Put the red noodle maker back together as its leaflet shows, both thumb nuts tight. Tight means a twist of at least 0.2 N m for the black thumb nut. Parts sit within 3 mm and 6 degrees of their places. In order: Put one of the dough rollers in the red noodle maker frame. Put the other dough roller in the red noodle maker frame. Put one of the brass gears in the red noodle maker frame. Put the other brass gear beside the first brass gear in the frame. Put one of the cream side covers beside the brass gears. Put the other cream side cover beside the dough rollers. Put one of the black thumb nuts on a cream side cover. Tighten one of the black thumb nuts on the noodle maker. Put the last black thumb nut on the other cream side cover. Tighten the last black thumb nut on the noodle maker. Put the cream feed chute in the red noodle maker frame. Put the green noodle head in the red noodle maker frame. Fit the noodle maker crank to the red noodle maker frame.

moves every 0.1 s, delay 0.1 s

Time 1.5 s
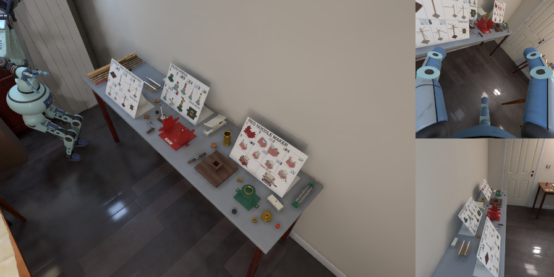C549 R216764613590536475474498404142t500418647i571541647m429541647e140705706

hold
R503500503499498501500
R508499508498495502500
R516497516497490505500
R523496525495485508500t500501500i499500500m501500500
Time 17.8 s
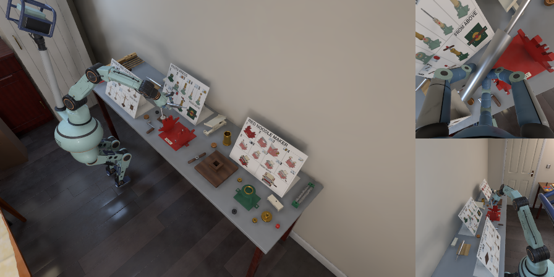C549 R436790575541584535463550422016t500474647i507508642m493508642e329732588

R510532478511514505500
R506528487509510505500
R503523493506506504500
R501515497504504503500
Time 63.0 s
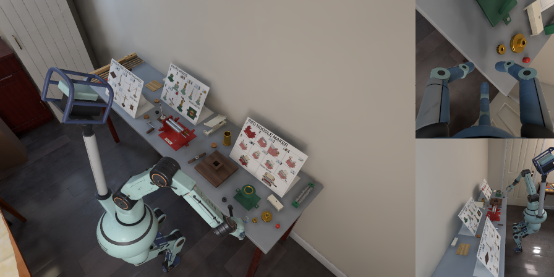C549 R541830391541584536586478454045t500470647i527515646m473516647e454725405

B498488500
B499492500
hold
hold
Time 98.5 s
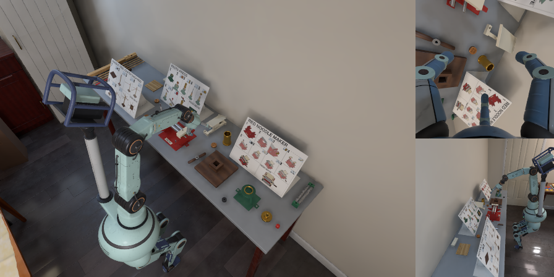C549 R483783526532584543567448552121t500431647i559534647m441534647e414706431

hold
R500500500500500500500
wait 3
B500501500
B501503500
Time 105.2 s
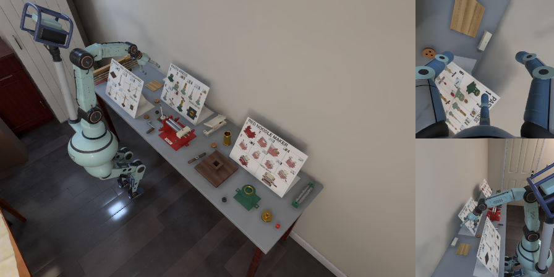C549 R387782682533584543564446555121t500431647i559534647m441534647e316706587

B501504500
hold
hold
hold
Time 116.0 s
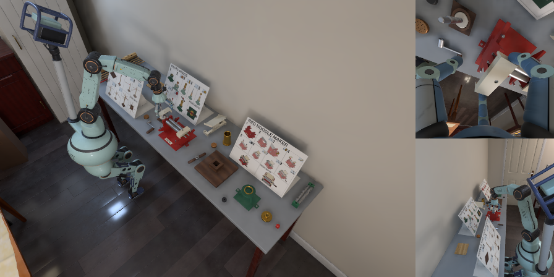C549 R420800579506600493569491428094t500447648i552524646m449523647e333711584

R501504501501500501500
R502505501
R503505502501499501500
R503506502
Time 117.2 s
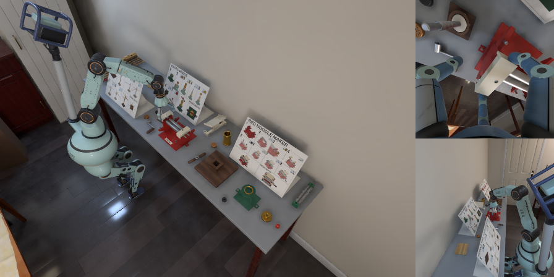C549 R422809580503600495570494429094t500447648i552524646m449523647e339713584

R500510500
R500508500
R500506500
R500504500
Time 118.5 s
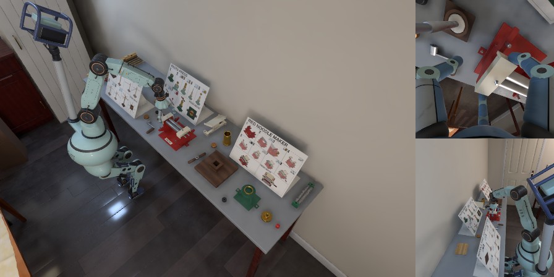C549 R422814580503600495570494429094t500447648i552524646m449523647e341714584

Rt500486499i507508500m492509500
Rt500488499i508509500m491510500
Ri507509499m492511499
Ri503505499m497505499
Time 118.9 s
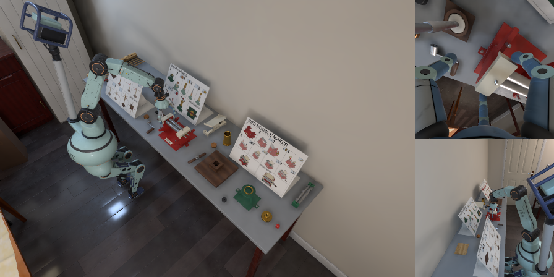C549 R422814580503600495570494429116t500433647i558531647m442531647e341714584

Ri500502500
Rm501500500
hold
hold
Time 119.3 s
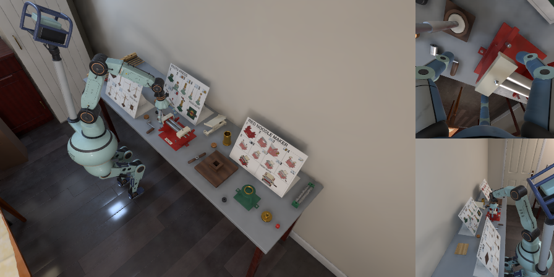C549 R422814580503600495570494429121t500432647i559535647m441534646e341714584

hold
R500496500
R500491500
R500484500
R499477501501500499500
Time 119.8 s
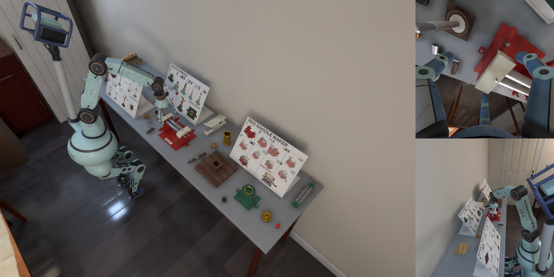C549 R422811580503600495570494429121t500432647i559534647m441534647e340714584

R497468505501500496500
R494461510501501493500t500506500i495497500m505497500
R487460520501501490500t500512500i490494500m510494500
R482468530502501490500i490494500m510494500
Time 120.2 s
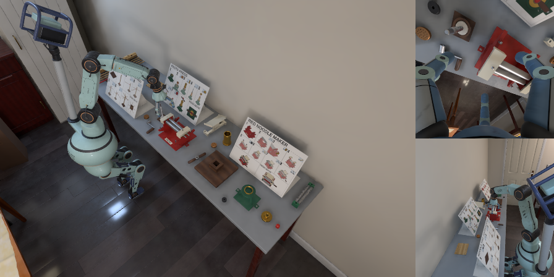C549 R420796583511599496569489428116t500435647i557533647m443533647e332710584

R478483538504500492500t500508500i490494500m510494500
R476500541505499496500t500504500i490494500m510494500
R477515541504498499500t500503500i490494500m510494500
R479526537503498503500t500505500i490494500m510494500
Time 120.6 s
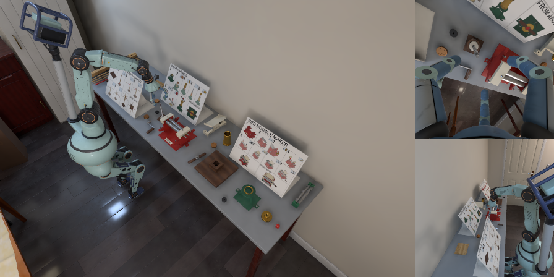C549 R409793603521598502568486428087t500445647i543525647m457525647e314705585

R482533532502499505500t500507500i490494500m510494500
R485537527502499507500t500508500i490494500m510494500
R489538522501499508500t500511500i489494500m510494500
R491539518500500507500t500512500i491495500m509495500
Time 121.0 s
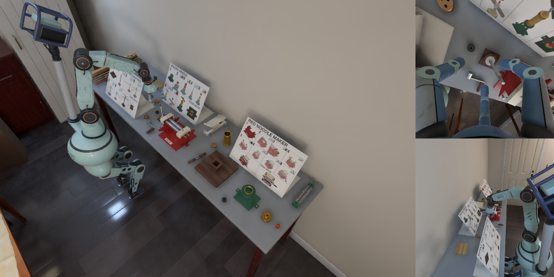C549 R402806614514599504570493429067t500453647i533519647m467519647e318706587

R493537513499500507500t500512500i495497500m504497500
R495532508499500506500t500512500i497498500m503498500
R498526505499500505500t500505498i491495497m508495497
R499520503499501504500t500504500i499499500m502499500
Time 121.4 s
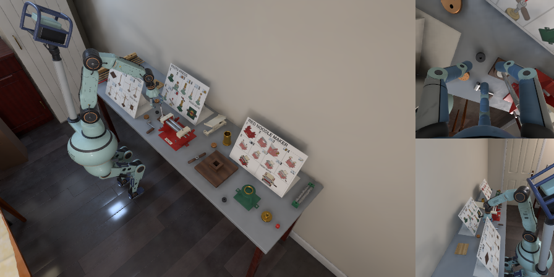C549 R399822619504600502570498429047t500467647i526515647m473515647e328710591

R499514501499501503500t500506499i493496498m507496498
R499509501t500512497i488493495m512493495
Rt500501501i503502501m498502501
R500501500t500497501m494504502
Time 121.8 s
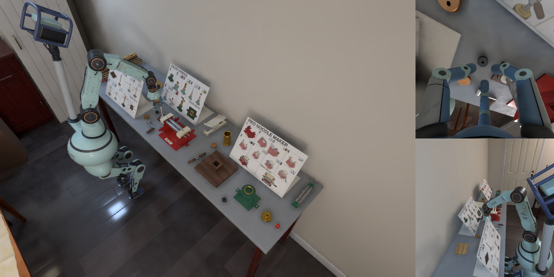C549 R399827620500600500570500428025t500477644i516509643m484509643e334712594

Rt500494502
hold
hold
R499503500
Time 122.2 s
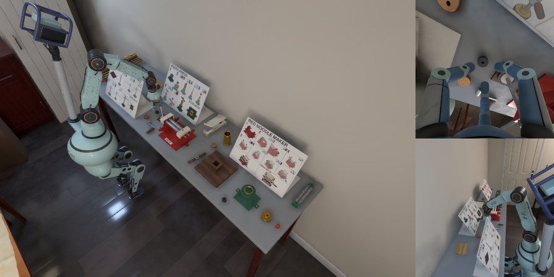C549 R399827620500600500570500428043t500471646i525515647m475515646e334712594

R499507500
R499512501
R498517501
R498519500
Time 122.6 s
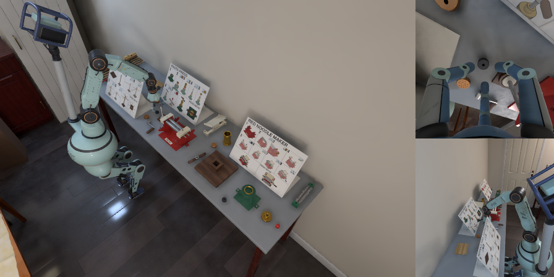C549 R398832620500600500569500428043t500471646i526515647m475515646e336714595

R498520500
R499517500
R500512500
R499508500
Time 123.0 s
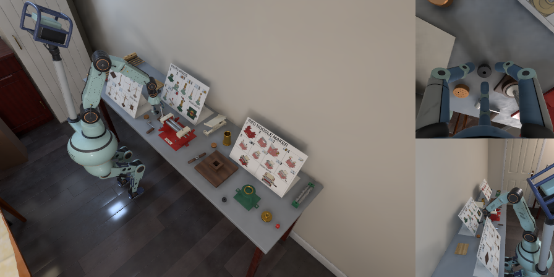C549 R398839620500600500569500428043t500471646i526515647m475515646e339716596

R500504501
R500502500
R500501500
hold
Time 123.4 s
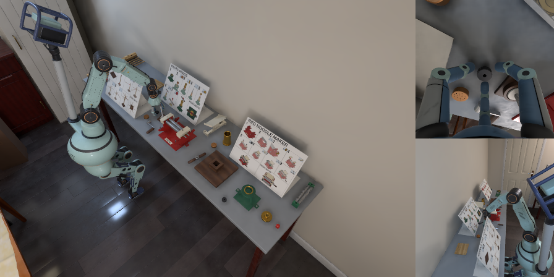C549 R398841620500600500569500428043t500471646i526515647m475515646e340716597

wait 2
Rt500512500i489494500m510494500
hold
Rt500511500i490494500m510494500
Rt500503499i495497498m504497498
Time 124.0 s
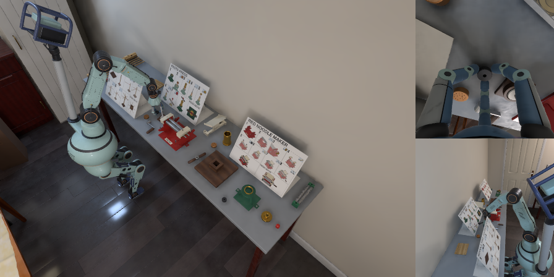C549 R398841620500600500569500428025t500480647i518510647m482511647e340716597

Rt500505497i493496496m507496496
R500500500
R500498500
R500494500
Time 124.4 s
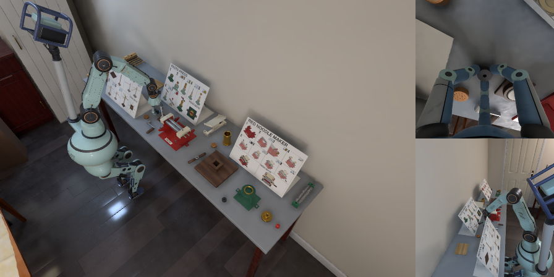C549 R398841620500600500569500428023t500481646i517510646m482510646e340716597

R501488500
R502480500m507496497
R503471499500499499500t500505498i493496497
R503463497501499498500
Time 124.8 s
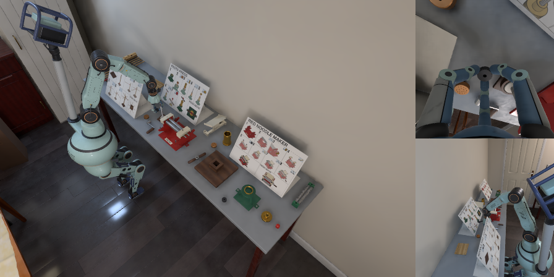C549 R399832620501600501570500429023t500481646i517510646m482510646e335714595

R503459495501499497500
R504459494501499495500
R505458493501497495500
R505457492501494495500
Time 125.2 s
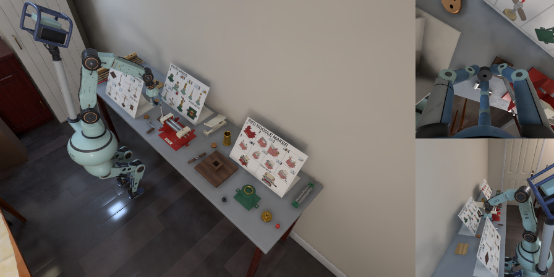C549 R400816618507600503571497430023t500481646i517510646m482510646e327709591

R505459491500488497500
R506460491498481498500
R508465490496475499500
R509472489495470500500
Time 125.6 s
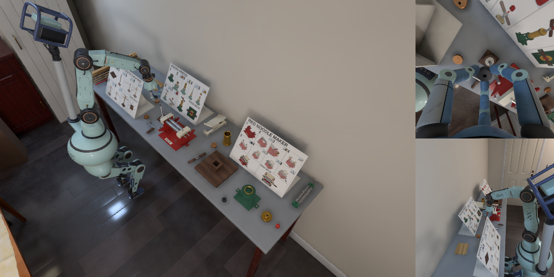C549 R403798614511599504585492448023t500481646i517510646m482510646e318706587

R510477487495466501500
R510482487495464501500
R510487487495463501500
R510490487495464501500
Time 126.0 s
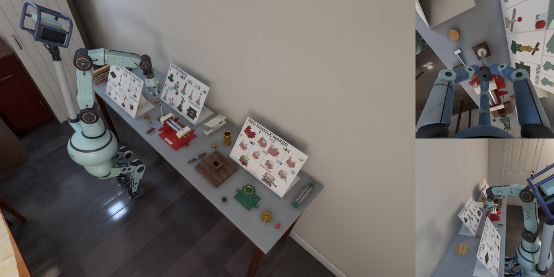C549 R407788608509600502600491497023t500481646i517510646m482510646e319706586

R510492486496463501500
R510493486496463501500
R509495486496464501500
R510497486496464502500
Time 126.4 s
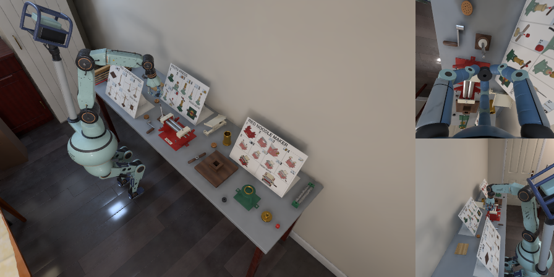C549 R412785602507600501585493552023t500481646i517510646m482510646e322707586

R510498486497464502500
R510499486497463501500
R509500485497463501500
R509501485498464502500
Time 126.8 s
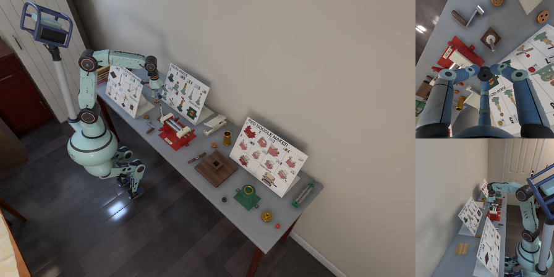C549 R416784596505600500545498589023t500481646i517510646m482510646e326708586

R509503485498464502500
R510504484498464501500
R509505484498463501500
R509507484498463501500
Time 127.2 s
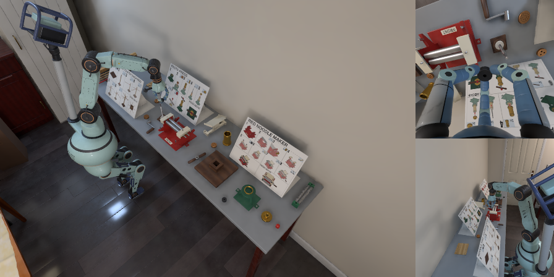C549 R420785589503600500492500600023t500481646i517510646m482510646e331710585

R509509483499463502500
R509512482499463502500
R509515484499465501500
R508520485500469501500
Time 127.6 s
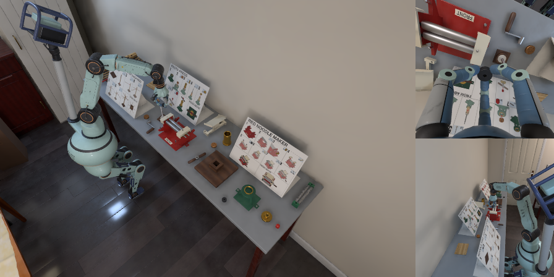C549 R424791580501600499435501576023t500481646i517510646m482510646e338712583

R506523487500474501500
R504524490500480501500
R501520494500487500500
R500514498
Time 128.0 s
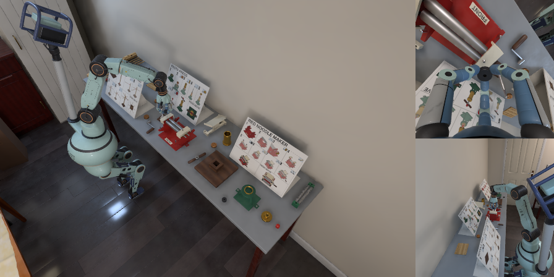C549 R426800576499600500416500554023t500481646i517510646m482510646e342714582

R500506500499499500500
R500503500
hold
R500500500
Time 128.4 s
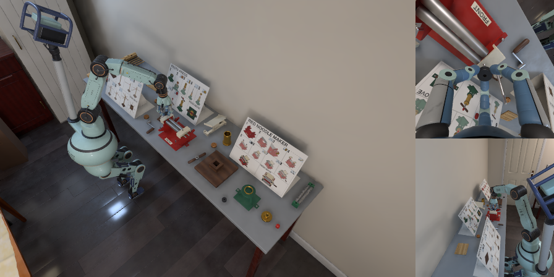C549 R426803576500600499414500551023t500481646i517510646m482510646e343715582

hold
Rt500506498i494495497
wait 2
R500500500501499500500
R500501500
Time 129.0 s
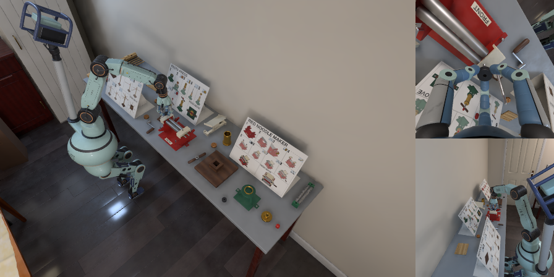C549 R426803576500600499414500552023t500481646i517509646m483510646e343715582

R500502499
R500503499
R500504499501500499500
R500505499
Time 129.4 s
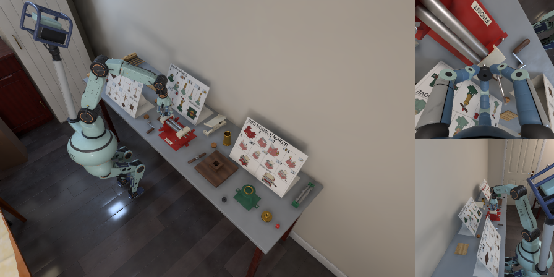C549 R426803576500600500414500551023t500481646i517509646m483510646e343715582

R500505499
R500506500
R500506500
R500505500
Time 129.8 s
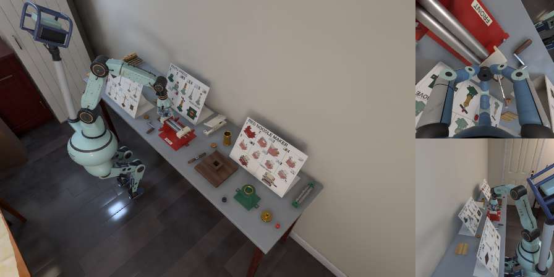C549 R426806575500600501414500551023t500481646i517509646m483510646e344715581

R500504500
R500504500
hold
R500501500
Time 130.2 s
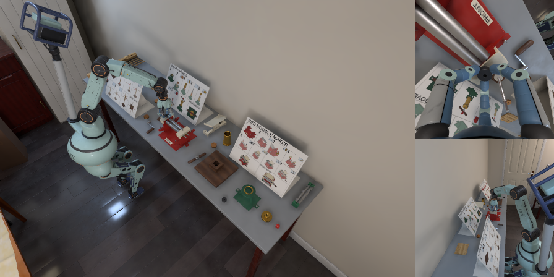C549 R426808576500600501414500551023t500481646i517509646m482510646e344715581

hold
hold
R499501500501522500500t500507497i492496496m508494496
R499501500501545500500t500508496i491495495m509493495
R500501500500552500500
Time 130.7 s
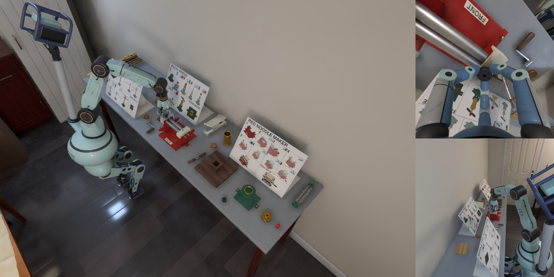C549 R426808576501600502428499569023t500481646i517509646m483510646e344715581

R500500500500553500500
R500500500500552500500i491495496
R500500500500554500500
R500500500500554500500
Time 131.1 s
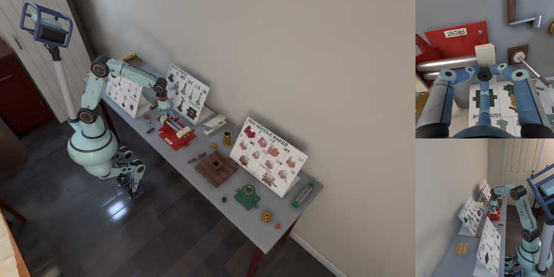C549 R426808576501600501500499600022t500481646i517509646m483510646e344715582

R500500500500553500500
R500500500501554500500
R500500500501553500500
R500500500500553500500
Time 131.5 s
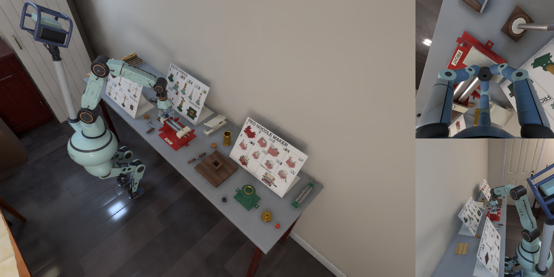C549 R426808576501600501572499569022t500481646i517509646m483510646e344715582

R500500500500553500500
R500500499500554500500
R500500499500554500500
R500500500500553500500
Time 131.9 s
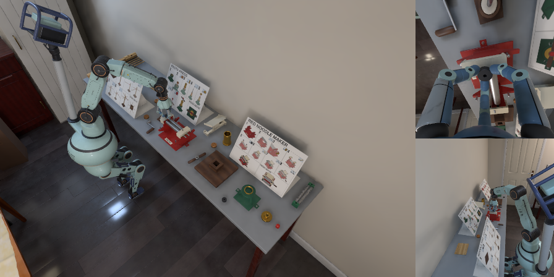C549 R426808576500600500600500495022t500481646i517509646m483510646e344715582

R500500499500553500500
R500500499500554500500
R500500499500552500500
R500500499500553500500
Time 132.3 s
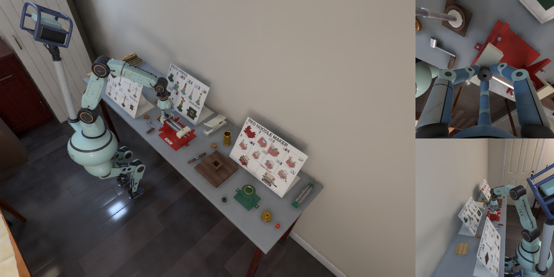C549 R426808576499600500566500425022t500481646i517509646m483510646e345716582

R500500500500554500500i489496496m508494496
R499500500500554500500
R499500499500554500500
R499500499500554500500
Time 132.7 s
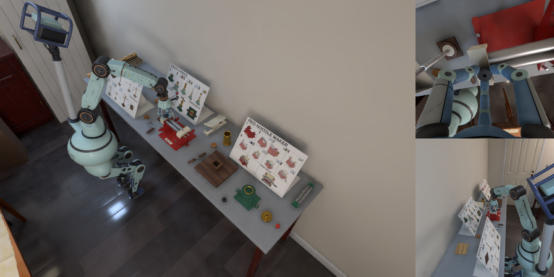C549 R426808576499600501490501400023t500481646i517509646m483509646e345716581

R499500500500552500500
R499500500500554500500
R499500500500554500500
R499500500500554500500
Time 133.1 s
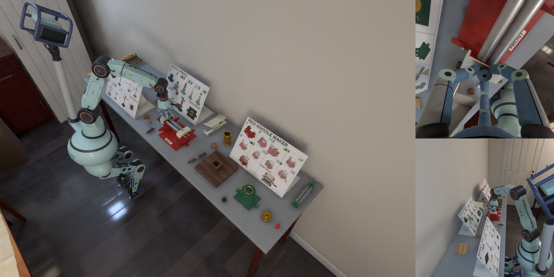C549 R426808576499600501422500438022t500481646i517509646m483509646e345716581

R499500500500550500500
R500500500500530500500
R500500500500510500500
hold
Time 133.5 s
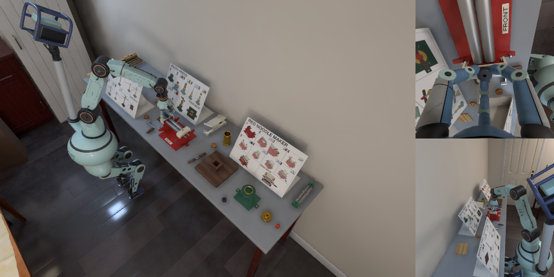C549 R426808576500600502400500491022t500481646i516509646m483509646e344716581

hold
R499500500500499500500t500504498i495498498m505497498
R499500500500497500500t500499500i499500500m501500500
R500500500500494500500t500498500i502501500m498501500
R500500500500489500500t500496500i504502500m496502500
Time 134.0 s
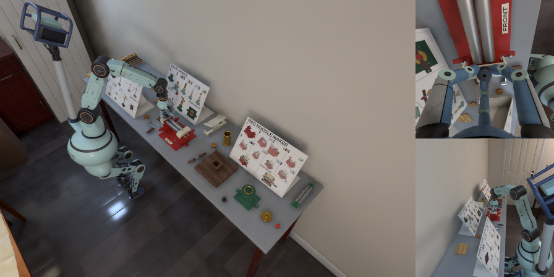C549 R426808575500600501401500488024t500479646i517509647m482509646e344716581

R500500500500473500500t500496500i504502500m496503500
R500500500500456500500m498502500
R500500500500447500500i503502500m499502500
R500500500500446500500t500499500m499501500
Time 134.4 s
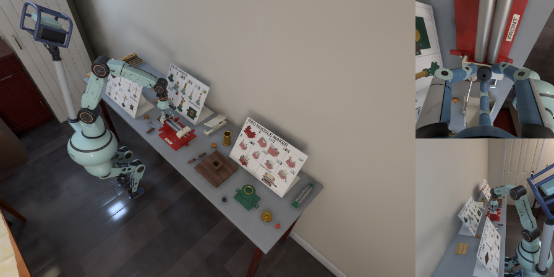C549 R426808575500600501413500451032t500475646i520511647m478511646e345716581

R500500500500446500500t500499500
R500500500500445500500i501501500
R500500500500445500500m499501500
R500500500500445500500
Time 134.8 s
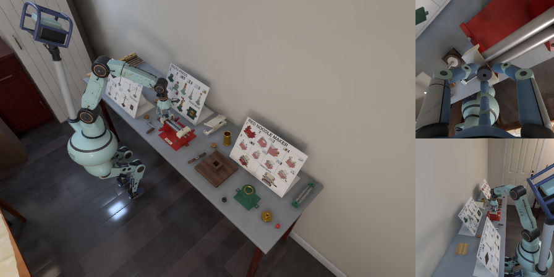C549 R426808575499600501477501403035t500474646i522513646m478512646e345716581

R500500500500445500500
R500500500500446500500
R500500500500446500500
R500500500500447500500
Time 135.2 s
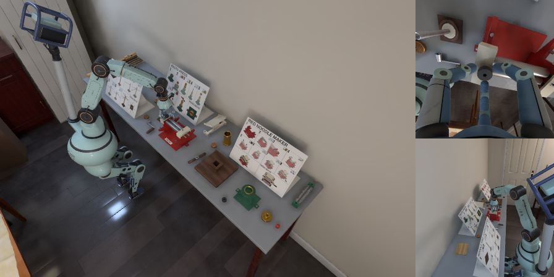C549 R426808575500600500557500418036t500474646i523513646m477513646e345716582

R500500500500446500500
R500500500500446500500
R500500500500446500500
R500500500500447500500
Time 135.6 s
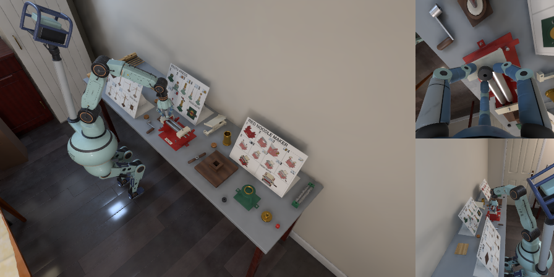C549 R426808576500600500599500487036t500474646i523513646m477513646e344715582

R500500500500445500500
R500500500499445500500
R500500500499445500500
R500501500500446500500
